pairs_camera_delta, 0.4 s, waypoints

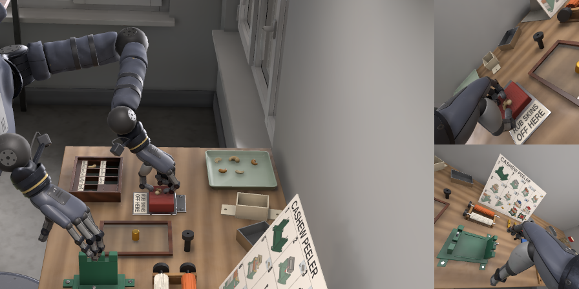R -288 193 1426, -6 86 50, 97 17 -17, 96, tips 15 -12 123, 21 106 124, 4 106 125, -13 107 122, -28 104 102. L -155 128 1913, -6 86 51, -98 -15 13, 14, tips 17 -26 106, 17 -67 108, 7 -43 73, -10 -41 62, -22 -40 56. Base. Camera 1121, 6 -86 -51

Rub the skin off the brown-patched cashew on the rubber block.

R: position x=+0 y=+0 z=+0 | L: position x=-26 y=-35 z=-14 thumb thumb_x=+0 thumb_y=+1 thumb_z=+0 index index_x=+0 index_y=+0 index_z=+0 middle middle_x=+0 middle_y=+0 middle_z=+2 ring ring_x=+0 ring_y=+0 ring_z=+3 little little_x=+0 little_y=+0 little_z=+2 | base forward=+0 left=+0 turn_left=+0.0
